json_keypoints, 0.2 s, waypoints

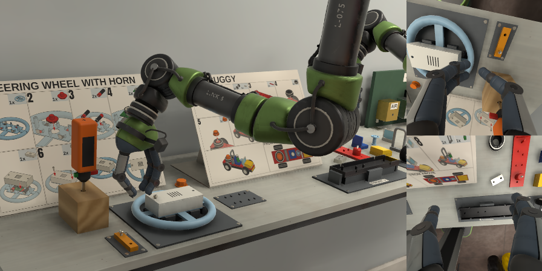R 618 -139 193, 14 5 -99, 30 -95 0, 126, tips 0 -75 146, 12 74 147, -12 74 147. L 340 490 91, 3 -8 -100, -38 92 -9, 15, tips 0 17 145, 12 -15 147, -12 -16 147. Base. Camera -691 721 524, 90 -32 -28, -31 -95 7
{"right": {"points": [601.5, -144.9, 311.9, 596.2, -69.7, 193.3, 640.5, -209.0, 193.1], "thumb": [0.0, -74.8, 145.6], "index": [11.5, 73.6, 146.7], "middle": [-11.5, 73.6, 146.7]}, "left": {"points": [336.1, 499.8, 210.2, 333.1, 505.8, 89.2, 346.3, 473.8, 92.3], "thumb": [0.0, 16.6, 145.5], "index": [11.5, -15.2, 147.0], "middle": [-11.5, -15.5, 146.6]}, "base": [0.0, 0.0, 0.000]}

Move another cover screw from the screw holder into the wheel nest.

{"right": {"points": [601.5, -144.9, 311.8, 596.3, -69.6, 193.3, 640.6, -208.9, 192.9]}, "left": {"points": [305.0, 532.7, 197.9, 301.9, 542.6, 77.1, 312.7, 509.7, 79.1], "thumb": [0.0, 16.7, 145.4], "index": [11.5, -14.6, 147.0], "middle": [-11.5, -14.8, 146.5]}}
